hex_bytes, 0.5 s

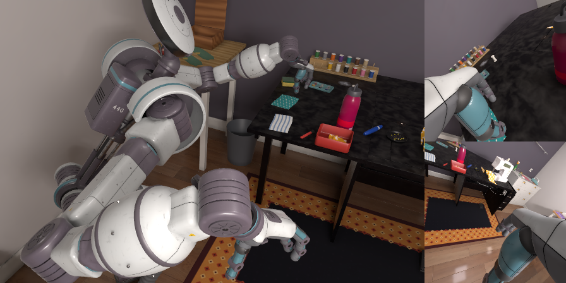R 131 610 473, 0 100 0, 90 0 43, 119, tips 21 -14 152, 30 130 154, 6 130 155. L 474 755 1607, 4 100 2, -76 4 -65, 33, tips 21 -22 153, 22 -95 155, 8 -55 92. Base. Camera 1643, 3 56 83, 100 -5 0

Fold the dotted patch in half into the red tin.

8008008008008008000008008008008008008008008008002E5611A0E78C7EE4A5B94800800800800800800800800800800800800
